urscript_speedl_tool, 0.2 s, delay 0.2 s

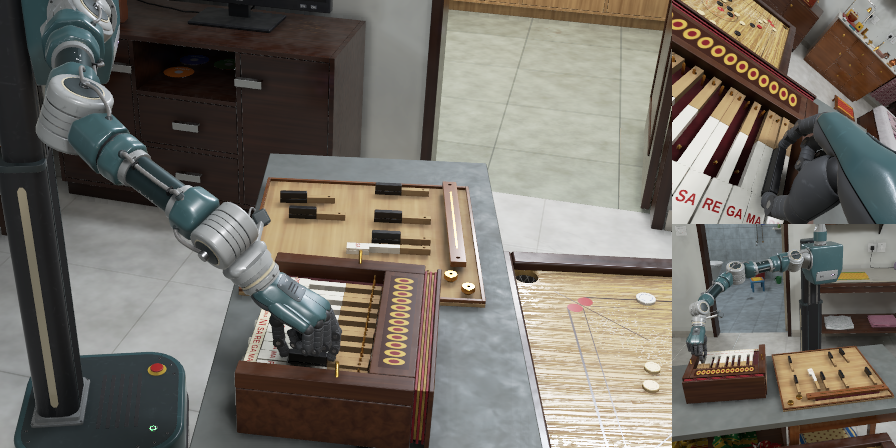R -23 838 1112, 4 100 1, 97 -4 -24, 34, tips 16 14 124, 22 83 126, 6 44 75, -10 40 66, -21 39 59. Base. Camera 960, 1 49 87, 100 -2 0

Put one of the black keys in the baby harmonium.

speedl(in_tool([0.000, 0.000, 0.000, 0.00, 0.00, 0.00]), a=5)
rq_move(162)
set_thumb([-0.005, -0.025, 0.000])
set_index([0.000, 0.026, 0.000])
set_middle([0.000, 0.000, 0.000])
set_ring([0.000, 0.000, 0.000])
set_little([0.000, 0.000, 0.000])
set_base([0.000, 0.000, 0.00])
